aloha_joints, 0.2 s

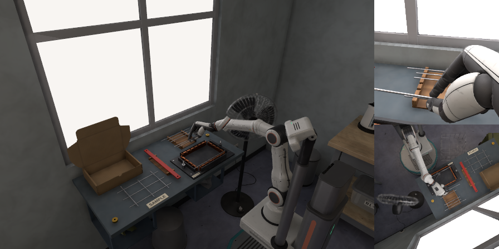R joints 7 9 103 62 32 -51, 747 78 81, 28 55 -79, 96 -15 24, 0, tips 22 55 176, 23 77 178, 9 62 92, -14 58 82, -31 58 74. Torso joints 293. Base. Camera -381 1093 1101, 65 -56 -51, -66 -75 0
[0.123, 0.163, 1.801, 1.075, 0.564, -0.890, 0.00, 0.022, 0.055, 0.176, 0.023, 0.077, 0.178, 0.009, 0.062, 0.092, -0.014, 0.058, 0.082, -0.031, 0.058, 0.074, 0.293, 0.000, 0.000, 0.000]

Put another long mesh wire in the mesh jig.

[0.123, 0.027, 2.013, 1.431, 0.542, -1.258, 0.00, 0.023, 0.066, 0.173, 0.025, 0.067, 0.175, 0.009, 0.063, 0.090, -0.015, 0.060, 0.080, -0.031, 0.059, 0.072, 0.292, 0.000, 0.000, 0.000]
